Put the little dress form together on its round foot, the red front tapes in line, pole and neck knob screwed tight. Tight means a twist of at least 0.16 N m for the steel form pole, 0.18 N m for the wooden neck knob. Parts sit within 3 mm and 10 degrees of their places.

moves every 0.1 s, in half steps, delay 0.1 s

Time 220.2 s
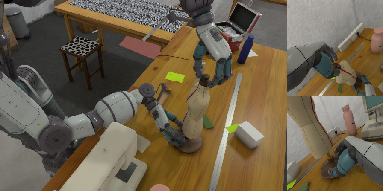C545 R548695390581551471476484404065t523515653i530600654m506600654e418667367 L554613385500600499434501575035t522469653i534414655m509414654e488492486

hold
L502502499
hold
hold
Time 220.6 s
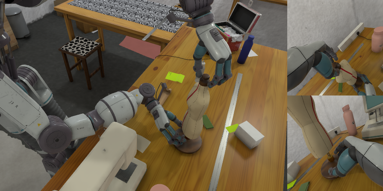C545 R548695390581551472477484404065t523516653i530600654m506601654e418668367 L554612386500600499435501576035t522469653i534414655m509414654e488491486

L502500501
hold
hold
Rt488497499
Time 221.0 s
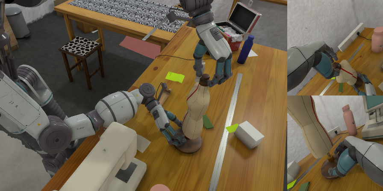C545 R548695390581551472477484404065t523516653i530600654m506601654e418668367 L554612386500600499435501576035t522469653i534414655m509414654e488491486

Rt488498500
Lt500501501i500501500
L504502501t500497501i500505500m500504501
Rt488497499 L501502502499502502500t500494500i500508500m500507500
Rm498498500 L501504502499504502500t500490500i500506500m500510500e512520526
L503504503500504500500t500495500i500506500m500506500e515526529
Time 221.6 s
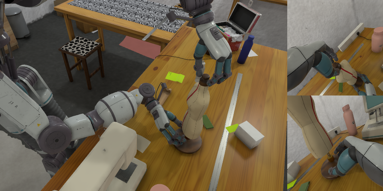C545 R548695390581551472477484404064t523516654i530600654m506601654e418667367 L553612386500600499435501576026t522466653i534420655m509419655e489493489

L503504503500506500500t500501500i500505500m500505500e513526535
Rt488496498 L501504502500508500500t500494498i500503499m500503498e517534536
L501504502500516500500t501484495i499506497m500507496e524554554
Rm498498501 L502504501499526502500t502476492i498510496m499511494e537588570
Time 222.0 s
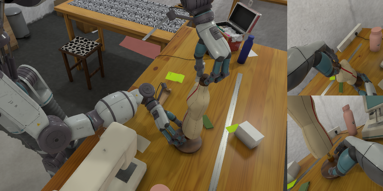C545 R548695390581551472477484404064t522516653i530600654m506600654e418667367 L553612386501600499439501579019t522463653i534424655m509422655e493500497

L501504502501538502500t501481494i498508497m499510495e542618580
Rm498499501 L503502503499546502500t501485496i499506498m499509496
L503500503499550502500t500483495i499507498m500511496
L504500501499544502500t499482494i499509497m500512495
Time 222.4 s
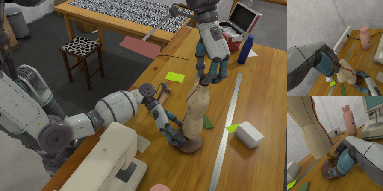C545 R548695390581551471476484404065t522515653i530600654m506600655e418667367 L553612387501600500464500593017t524460652i534424654m508422654e500523510

L504500499499532502500t498480493i498511496m500513494
Rt489497499
Lt496481493
Rm498499500 L502500501499502502500
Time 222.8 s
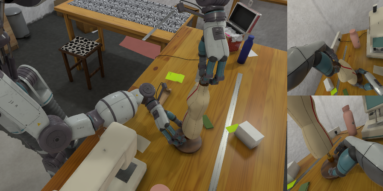C545 R548695390581551471476484404065t522515653i530600654m506600655e418667367 L553612387501600500481501598016t525459652i534425654m508421654e502531512

Rt489498499
hold
L502498499501502502500t496475491i498514495m500516493
Rt489498500 L502498499501508502500t496474490m500517493
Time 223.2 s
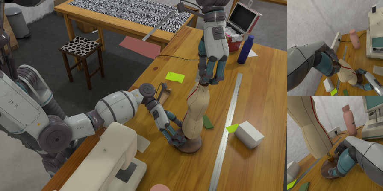C545 R548695390581551471476484404065t522515653i530600654m506600654e418667367 L553612387500600499482501598016t525459652i534425654m508421654e502531512

Rm498499500 L502500501499518502500
L502500501499534502500t496473489i497514495m500517492e512538493
L502500501501552502500
L504498499504572501500e523562454
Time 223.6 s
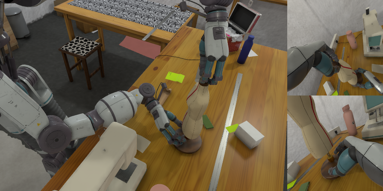C545 R548695390581551472477484404064t523516654i530600654m506601654e418668367 L553612387501600499499501600015t525459652i534425654m508421655e504539510

L504498499501586502500e523558432
L504498499501596502500
L504498501503600503500t495474490e520534383
L502498499506604502500
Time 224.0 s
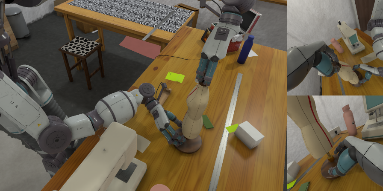C545 R548695390581551472477484404064t523516654i530600654m505600654e418667367 L554613387501600498558501581015t525458652i534425654m508421655e509550494

Rt489497498m499499501 L503498497506604502500e506508357
L505500497506604500500
Rm499500501 L504498499507602498500t491474489i498512495m500519491e491492367
L502498499507584498500
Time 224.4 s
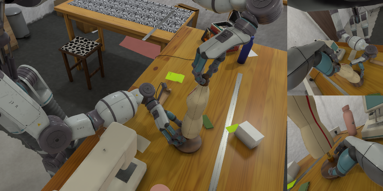C545 R548695390581551471476484404065t523515653i530600654m506600654e419667368 L554613387500600497598501521013t528458652i533427653m508421655e509552469

L503498497507562498500t492474490i499510497m500521491
L503498497507534498500t492474489i499505499m500522490
Rm499499501 L504498495507514498500i500502500m499523489
Li500498501
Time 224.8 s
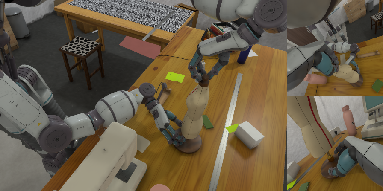C545 R548695390581551471476484404064t523516653i530600654m506601654e418667368 L554612388499600499599501484006t524455652i532437650m510420655e508552460

Rt488497499 L502500492t493477490i499503499m498522490
L502500492
Lt495483494m500517493
Lt498494498i501499500m500506498
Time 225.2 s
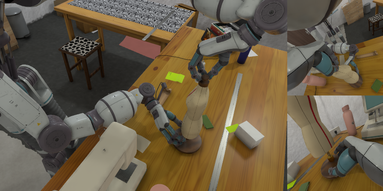C545 R548695390581551471476484404064t523516653i530600654m506601655e418667367 L554612388498600500599502483005t523455651i531438650m508420656e508552459

Lt499500500i501497501m499500500
Rt487496499m498498500 Lt499500500m499499500
Lt499501500i500497501m500499500
Rt487496500m498497500 Lm500499499
Lt498502499i500496500m500497499
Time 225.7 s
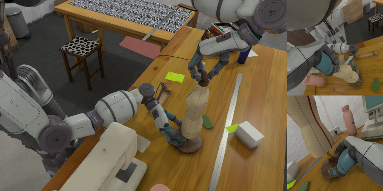C545 R548695390581551471476484404064t523516653i530600654m506601655e418667367 L554612388499600500599501483011t524457652i532435651m508418656e508552459

Lt497508500i501487502m500494499
Lt496514500i501481502m501492499
Lt497518500i501476502m501492499
Lt499514501i500482502m501491500
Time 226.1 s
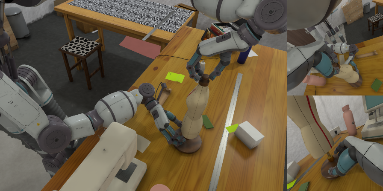C545 R548695390581551472477484404064t523516654i530600654m506600655e418667367 L553612387499600500599501483033t521468652i533419653m508411654e507552458

Lt500509501i500489501m500492500
Rt488496498 Lm500496500
Lt501501500
Lm500501500
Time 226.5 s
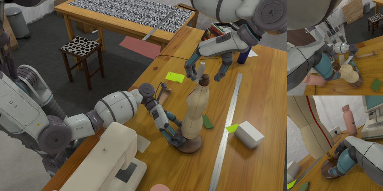C545 R548695390581551472477484404064t523516654i530600654m506600655e418667367 L554612387500600501599500483056t521480653i533404654m509403654e507552459

hold
hold
L504498499
L504492499
R501516498 L504476499e498480501
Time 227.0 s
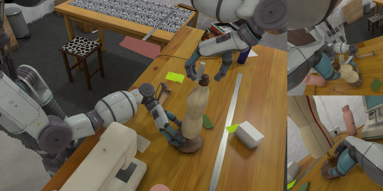C545 R548695390581551471476484404065t523515653i530600654m506600654e418667367 L554611387500600501599500483056t521480653i533404654m509403654e507551459

R498512499 L502458501e497470503
R494502500 L492444500e497466510
R484490504 L478440498e497464520
R464474511 L447448498e500464544
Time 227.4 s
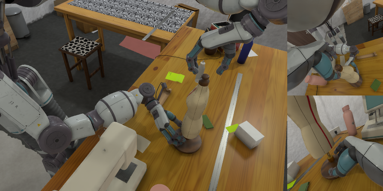C545 R547695390581552472477484404065t519514653i530600654m504599655e417668367 L553602387500600501599500483056t521480653i533404654m509403654e507544461

R443460518m501501500 L421458499e503468559
R427454517500500500500t505502501 L423474500
R418458511t509503501 L444484499
R410474490t509503501m501501500e441516459 L473498501
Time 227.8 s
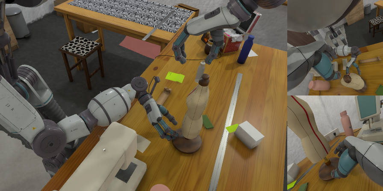C545 R535686393581552472477484404067t514513653i530600654m505599655e408671363 L539593387501600501599499483056t521480653i533404654m509404654e508539471

R411486469e436514445
R428496461 L503506497
R448500471e446512477
R471500484e464508494
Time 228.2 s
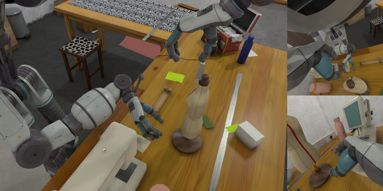C545 R520683388581553473477484404065t521515653i530600654m506600655e399673355 L537593386500600501599500483056t521480653i533404654m509404654e508539472

hold
hold
L502506501
hold
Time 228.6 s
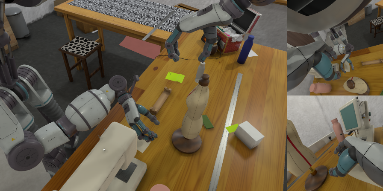C545 R516683386581552472477484404065t521515653i530600654m506600655e394674354 L536593387500600500599500483056t521480653i533404654m509404654e508539472

hold
R498504499 L498502499
L496504499
R498504499
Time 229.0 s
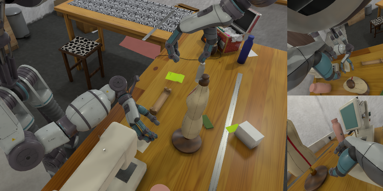C545 R516683386581552472477484404065t521515653i530600654m506600655e394674354 L536593386500600501599500483056t521480653i533404654m509404654e508539472

hold
hold
hold
hold
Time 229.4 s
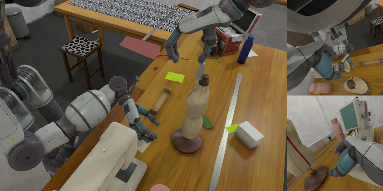C545 R516683386580552472477484404065t521515653i530600654m506600655e394674354 L536594386500600501599500483056t521480653i533404654m509404654e508540472

hold
hold
hold
hold
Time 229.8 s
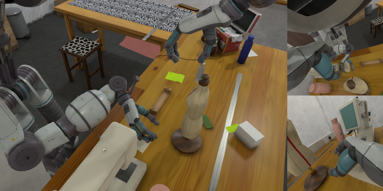C545 R516683386580552472477484404065t521515653i530600654m506600655e394674354 L536594386500600501599500483056t521480653i533404654m509404654e508540472

hold
hold
hold
hold
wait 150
done
